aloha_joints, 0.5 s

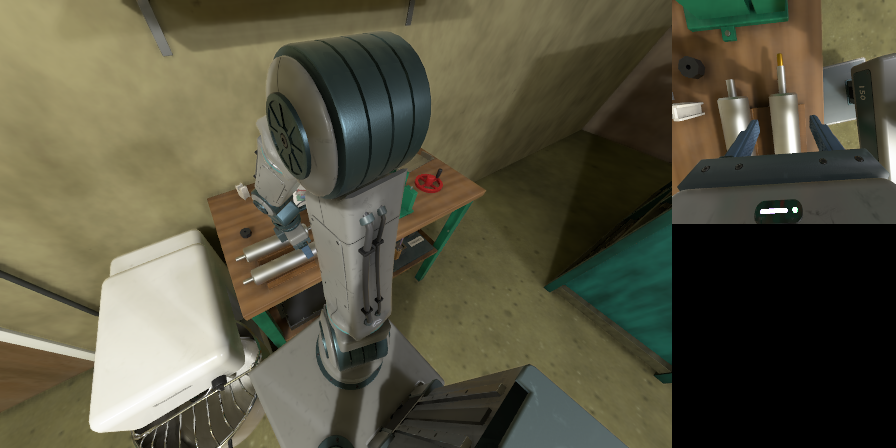R joints 22 3 20 140 -20 40 -69, 350 -61 83, -3 -21 -98, -99 14 0, 72. Torso joints 478. Base. Head -38 50. Camera -16 102 635, 51 -40 -76, -62 -78 0
[0.391, 0.044, 0.347, 2.446, -0.351, 0.705, -1.201, 0.66, 0.478, 0.000, 0.000, 0.000, -0.668, 0.868]

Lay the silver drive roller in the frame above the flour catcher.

[0.304, 0.113, 0.396, 2.454, -0.399, 0.665, -1.014, 0.66, 0.478, 0.000, 0.000, 0.000, -0.668, 0.868]
